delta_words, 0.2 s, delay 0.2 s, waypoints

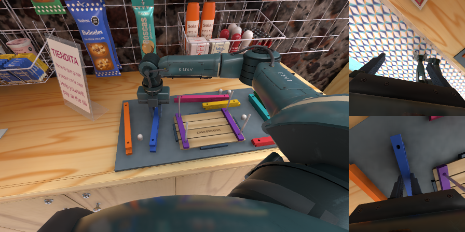R -73 430 433, 0 100 1, 100 0 -2, 19. L -566 136 11, 0 100 0, 83 0 56, 110. Base. Head -34 46. Camera 472, 0 71 70, 100 0 0

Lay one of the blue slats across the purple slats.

R right 58 up 127 away 2 cw 22 close 19 L right 0 B500500500
